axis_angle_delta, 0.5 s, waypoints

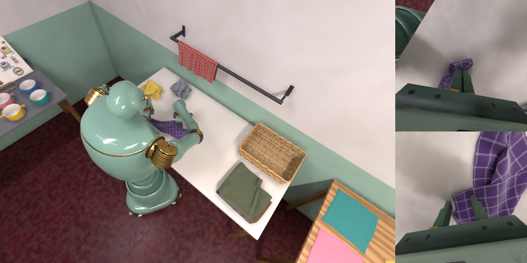R 440 25 29, 0 0 -100, -77 -64 -1, 45. L 294 197 77, -1 0 -100, 85 52 -1, 2. Base. Camera -155 -552 1288, 43 29 -86, 64 -77 6

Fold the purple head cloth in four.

right position: 0.0 0.2 -1.7; rotation: 0.20 -0.97 -0.17 0.1; gripper: 4.2
left gripper: 0.0
base: 0.0 0.0 0.0
